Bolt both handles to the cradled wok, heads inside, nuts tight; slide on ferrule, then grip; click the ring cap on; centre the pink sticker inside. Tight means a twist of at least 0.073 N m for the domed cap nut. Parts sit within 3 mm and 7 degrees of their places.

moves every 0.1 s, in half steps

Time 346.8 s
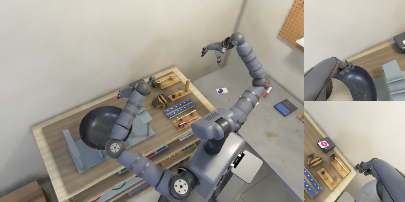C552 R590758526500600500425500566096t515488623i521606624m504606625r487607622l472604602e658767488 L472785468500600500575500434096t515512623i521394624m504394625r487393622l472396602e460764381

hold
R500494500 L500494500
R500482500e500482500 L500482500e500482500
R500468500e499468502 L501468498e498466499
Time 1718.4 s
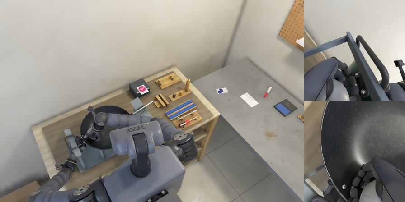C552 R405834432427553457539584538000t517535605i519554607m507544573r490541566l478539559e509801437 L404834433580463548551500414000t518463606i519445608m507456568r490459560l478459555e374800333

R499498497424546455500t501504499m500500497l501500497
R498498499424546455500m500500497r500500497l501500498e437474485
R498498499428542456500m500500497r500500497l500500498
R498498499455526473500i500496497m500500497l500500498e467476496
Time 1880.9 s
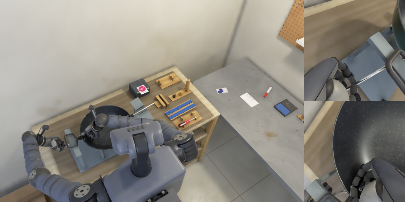C552 R400831436418547468527581551000t518535606i520554607m507544570r490540562l479540556e511804436 L372848424571558460501443418000t518460605i519446607m507455563r490457556l478459551e374787356

Rm500500497l500500498
Rm500500497r500500497l500500498
hold
Rm500500497r500501497l500501498
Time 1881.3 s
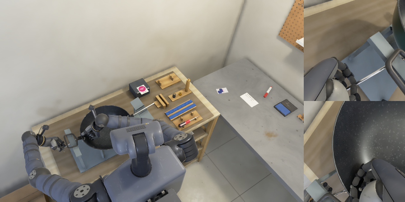C552 R400831436418547468527581551000t518535606i520554607m507544567r490540559l479540553e511804436 L372848424571558460501443418000t518460605i519446607m507455563r490457556l478459551e374787356

Rt500507497i500495498m500500497l500501498
Ri500494497m500500497
Rt501508496i501493497m500501498r500501499l500501499
Rm500501498
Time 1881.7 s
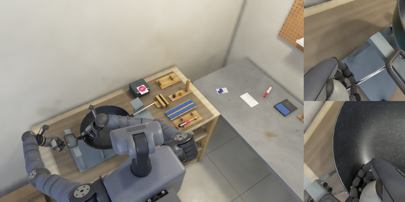C552 R400831436418547468527582551000t517535606i520551606m507545563r490541557l478541551e511804436 L372848424571558460501443418000t518460605i519446607m507455563r490457556l478459551e374787356

Ri501495498r499501499
Rt501508496i500497499r499501499
Ri500497500
Rt501507497i500499500m500500501r500501500
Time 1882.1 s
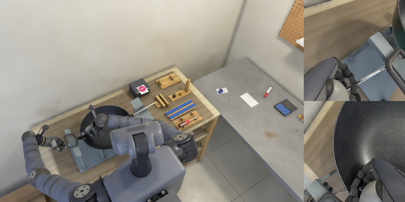C552 R400831436418547468526581552000t518536606i520548604m507545562r490542556l478542551e511804436 L372848424571558460501443418000t518460605i519446607m507455563r490457556l478459551e374787356

R500502500t500503499i499504502m500499505r500498502l501499503
R502502501t500498500i498510503m500499509r500498507l501497505
R504502502t500496500i498512503m500499509r500498508l500498504
R504500502t500495501i498511503
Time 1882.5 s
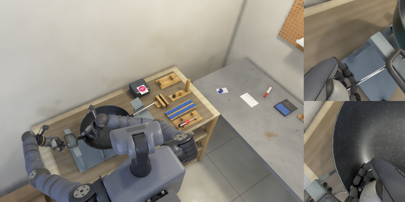C552 R400831436418547467527581552002t518534606i518559607m507544572r490540563l478539556e511804436 L372849424571558460501443418000t518460605i519446607m507455563r490457556l478459551e374787356

Rt500497501i499505501m499499503r500501503l500500502
Rt500499500i500501500m499500502r500500502
hold
Rl501500502
R499500502 L499500502500502500500
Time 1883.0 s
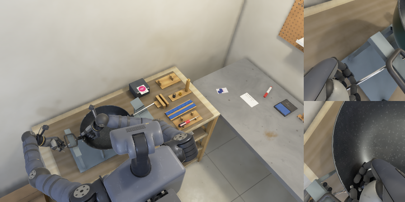C552 R400831436418547467527581551005t518532606i518562608m506543574r490540566l479539558e511804436 L372848424571558460501443418000t518460605i519446607m507455563r490457556l478459551e374787356

R498500504502502501500 L498500505502506501500
R497500503l500500501 L497500507502506501500
R498502499
R498502499
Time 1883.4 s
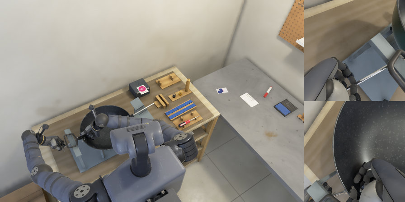C552 R400831437418547469527581552005t518532606i518562608m506543574r490540566l479539559e511804436 L371849425570559459499444417000t518460605i519446607m507455563r490457556l478459551e376786359

hold
hold
R496500498501500498500
hold
R497500497501502498500
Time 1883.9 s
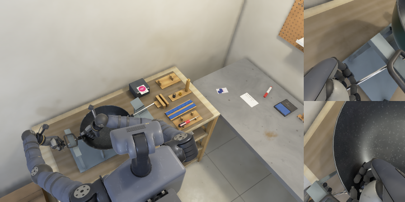C552 R400831437418548469528581552005t518532606i518561607m506543574r490540566l478539560e510803436 L371849425569559459499444417000t518460605i519446607m507455563r490457556l478459551e376786359

Ri500499501
Ri499499501
Rt500500501
hold
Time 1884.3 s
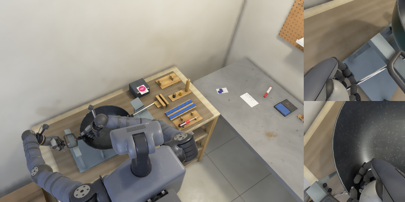C552 R400831437418549470529580552004t518533606i518561608m506543574r490540566l478539560e510803435 L371849425569559459499444417000t518460605i519446607m507455563r490457556l478459551e376786359

R498500499501500498500
R496500498502500496500
hold
hold
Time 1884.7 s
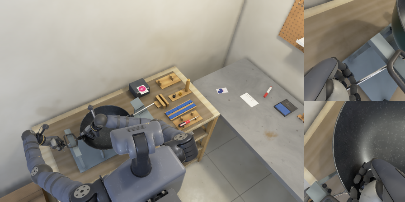C552 R400831437419550470530580553004t518533606i518561608m506543574r490540566l478539560e509803436 L371849425569559459499444417000t518460605i519446607m507455563r490457556l478459551e376786359

hold
Rt500504500i501495500
R497502497
Rt500499500i501495500
Ri500495500 Lt504476484
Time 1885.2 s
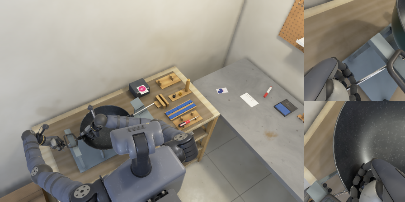C552 R400831437419550470530580553000t518534606i519556608m506543574r490540566l478539560e509803436 L371848424570559459499444417000t518460605i519446607m507455563r490457556l478459551e376786359

Ri500495500
Ri499500500
Rt500503499i500499499m500500499r500500499l500500499
Rt500505498i500498498m500500497r500500497l501500497
hold
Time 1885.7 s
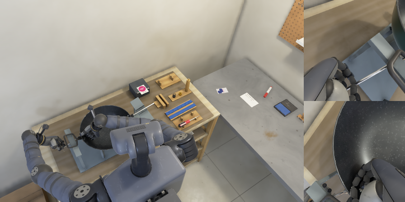C552 R400831437419550470530580553000t518534606i519554607m506543573r490540565l479539558e509803435 L371848424569559459499444417000t517460605i519446607m507455563r490457556l478459551e376786359

Rt500504499i500496499m500500497r500500497l501501497
Rm500500497r500500497l501501498
Rm500500497r500500497l500500498
Ri501497498m500500497r500500497l500500498
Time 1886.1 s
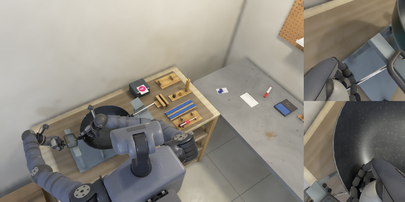C552 R400831437419550470530580553000t518534606i519553607m506544569r490540561l479540555e509803435 L372848425569559459499444417000t517460605i519446607m507455563r490457556l478459551e376786359

hold
Rm500500497r500501497l500501498
Rt501507497i501495498m500500497l500501498
Rt501507496i501494497
